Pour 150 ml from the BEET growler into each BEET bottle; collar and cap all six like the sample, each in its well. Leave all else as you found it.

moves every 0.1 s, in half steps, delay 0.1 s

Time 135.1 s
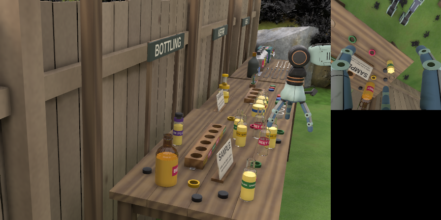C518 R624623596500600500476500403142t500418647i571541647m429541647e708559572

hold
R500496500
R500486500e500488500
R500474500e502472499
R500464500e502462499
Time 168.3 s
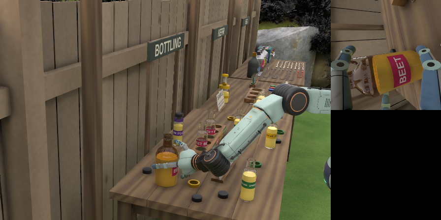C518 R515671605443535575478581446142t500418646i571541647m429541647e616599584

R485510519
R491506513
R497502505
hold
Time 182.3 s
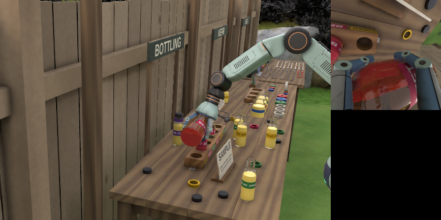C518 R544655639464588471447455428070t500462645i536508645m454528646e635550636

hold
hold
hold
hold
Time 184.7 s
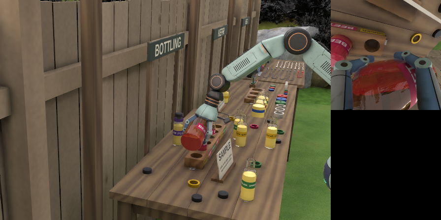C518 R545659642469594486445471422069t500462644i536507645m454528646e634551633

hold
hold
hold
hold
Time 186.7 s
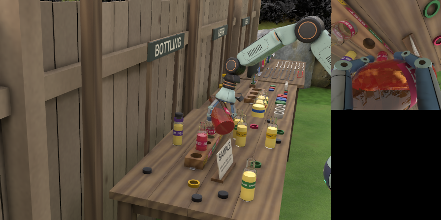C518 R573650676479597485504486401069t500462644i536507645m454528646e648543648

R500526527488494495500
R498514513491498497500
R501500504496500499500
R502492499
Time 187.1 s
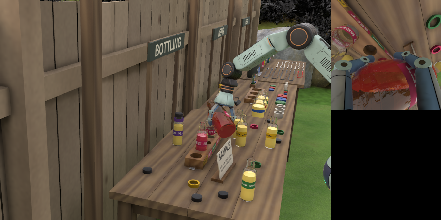C518 R573656680482596478509479403069t500462644i536507645m454528646e645548653

hold
hold
hold
R509496503493500498500
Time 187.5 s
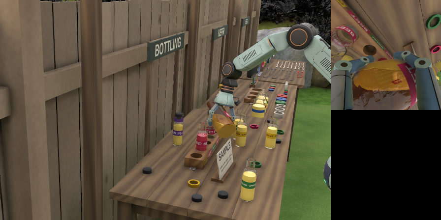C518 R573655680482596478508479403069t500462644i536507645m454528646e645548652

R516496505486500496500
R519498507484500495500
R518502505486500494500
R516504505488500493500
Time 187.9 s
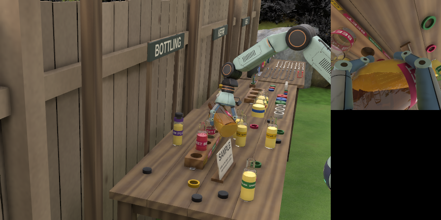C518 R577656681485594470508471405069t500462644i536507644m454528646e644551656

R514504504488498495500
R509502501
hold
hold
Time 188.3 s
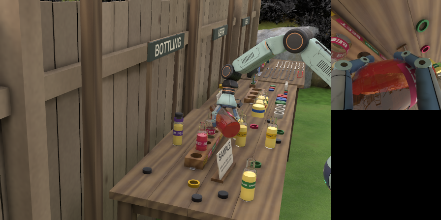C518 R579658681488593465508466406069t500462644i535507644m454528646e644553658

hold
hold
hold
R502496501496502499500
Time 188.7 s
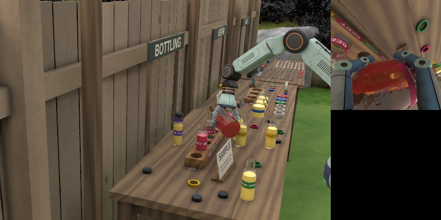C518 R579658681488593465508466406069t500462644i535507644m454528646e644553658

R504498499494502500500m538477489
R504494499491500497500
R502486499488500495500
R502482499486500496500
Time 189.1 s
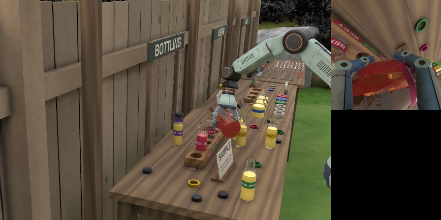C518 R579658681489591461506461408069t500462644i536507644m454528646e643555660

R501482498486500496500
R501486498489500497500
R503490497491500499500
R503490497493500498500
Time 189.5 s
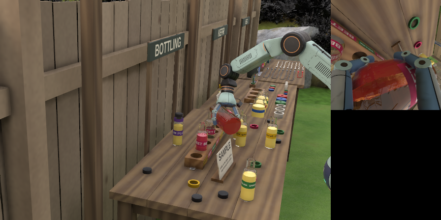C518 R579656680491588453505454412069t500462644i536507644m454528646e643557662

R503490497
hold
hold
hold
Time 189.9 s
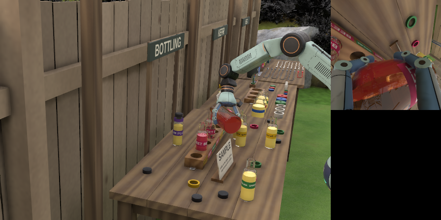C518 R580655680492587452505452412069t500462644i536507644m454528646e643557662

hold
hold
hold
hold
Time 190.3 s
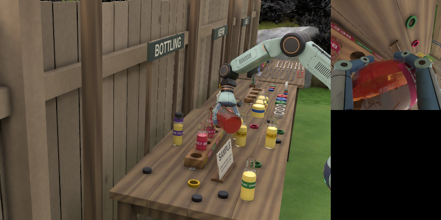C518 R580655680492587452505452412069t500462644i536507644m454528646e643557662

hold
hold
hold
hold
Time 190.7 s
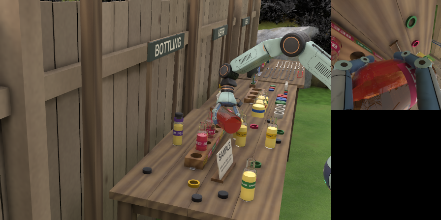C518 R580655680492587452505452412069t500462644i536507644m454528646e643557662

R500492500498500501500
R502492499496500499500
R502492499496500499500
R500492500496500499500
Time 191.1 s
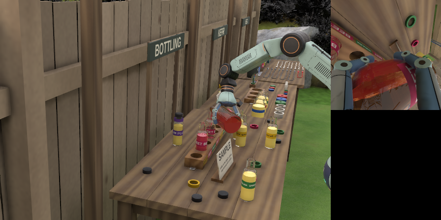C518 R580654679492586450505450413069t500462644i535507644m454528646e643558662

hold
hold
hold
hold
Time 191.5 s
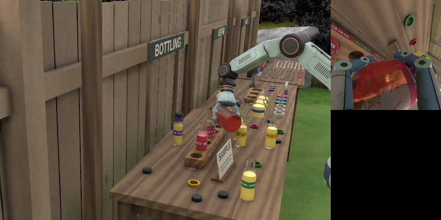C518 R580654679493586449504449414069t500462644i535507644m454528646e642558662

hold
hold
hold
hold
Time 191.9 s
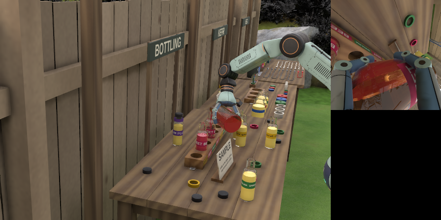C518 R580654679493586449504449414069t500462644i535507644m454528646e642558662

hold
hold
hold
hold
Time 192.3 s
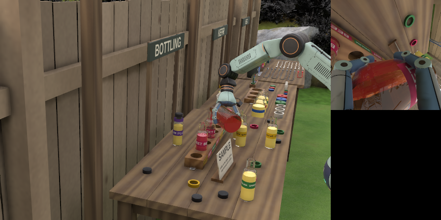C518 R580654679493586449504449414069t500462644i535507644m454528646e642558662

hold
R502492501
R502492501498500499500
R502492499496500499500
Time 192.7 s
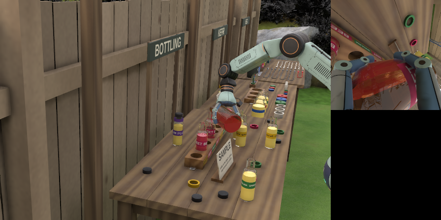C518 R580654679493586449504449414069t500462644i535507644m454528646e642558663

R500494500496500499500
hold
hold
hold
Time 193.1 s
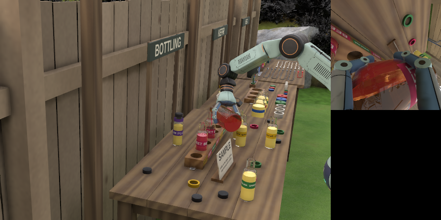C518 R580654679494585447504447415069t500462644i535507644m454528646e642559663

hold
hold
hold
hold
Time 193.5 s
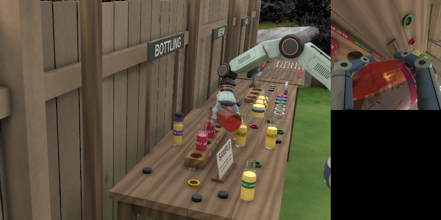C518 R580654679494585447504447415069t500462644i535507644m454528646e642559663

hold
hold
hold
hold
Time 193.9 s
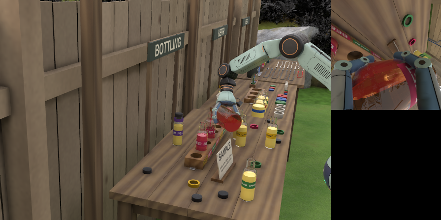C518 R580654679493585447504447415069t500462644i535507644m454528646e642559663

hold
hold
hold
hold
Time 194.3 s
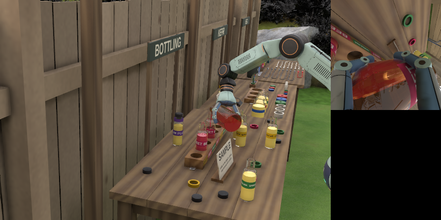C518 R580654679493585447504447415069t500462644i535507644m454528646e642559663

hold
hold
hold
hold
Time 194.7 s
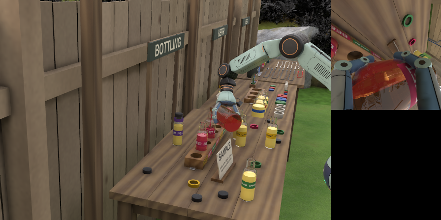C518 R580654679493585447504447415069t500462644i535507644m454528646e642559663

hold
hold
hold
hold
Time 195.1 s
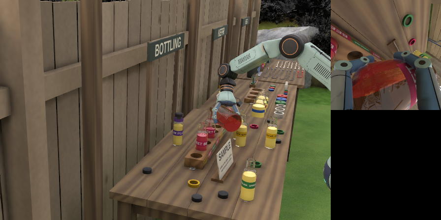C518 R580654679493585447504447415069t500462644i535507644m454528646e642559663

hold
hold
hold
hold
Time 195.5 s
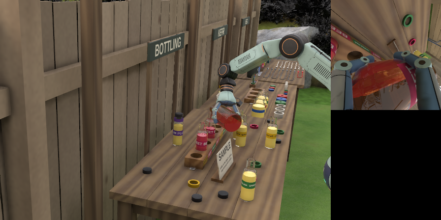C518 R580654679493585447504447415069t500462644i535507644m454528646e642559663

hold
hold
hold
hold
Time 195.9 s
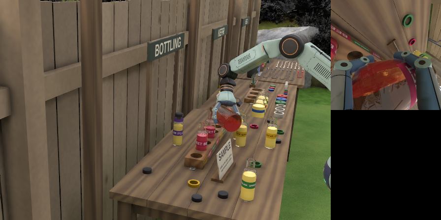C518 R580654679493585447504447415069t500462644i535507644m454528646e642559663

hold
hold
hold
hold
